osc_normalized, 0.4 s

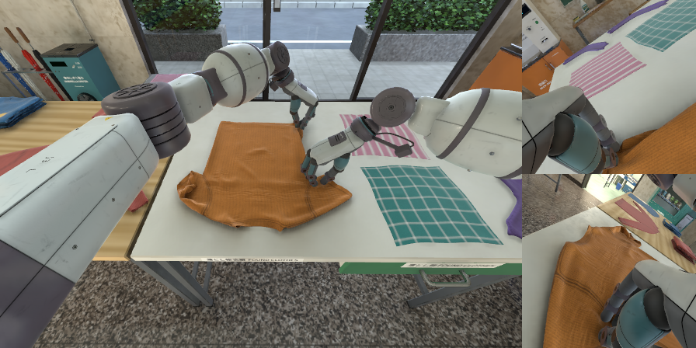R 631 -172 821, 1 0 -100, 0 100 0, 7, tips 22 44 153, 30 72 154, 6 71 154. L 916 -153 823, 0 -1 -100, 1 100 -1, 0, tips 21 -49 154, 30 -64 155, 6 -61 153. Base. Head 0 48. Camera 244 0 1275, 67 0 -74, 0 -100 0

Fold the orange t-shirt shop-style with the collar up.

[-0.037, -0.061, 0.000, 0.000, 0.000, 0.000, 0.87, 0.000, 0.000, 0.000, 0.000, 0.000, 0.000, 0.000, 0.000, 0.000, 0.034, -0.034, 0.033, 0.000, 0.000, 0.000, 1.00, 0.000, 0.000, 0.000, 0.000, 0.000, 0.000, 0.000, 0.000, 0.000, 0.000, 0.000, 0.000, 0.000, 0.000]
